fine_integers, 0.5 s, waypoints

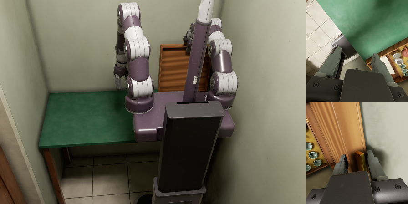R 706 -190 396, 51 1 -86, 86 0 51, 45. L 378 248 364, 1 0 -100, 71 -70 1, 70. Base. Camera -895 297 1350, 74 -13 -66, -12 -99 6
70572,-18986,39582,19231,19198,5334,4550,37791,24814,36379,28981,12084,144,6965,0,0,0

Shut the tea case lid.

69136,-18969,39632,19273,19233,5293,4504,37782,24810,36386,28975,12081,138,6965,-7,-6,-1
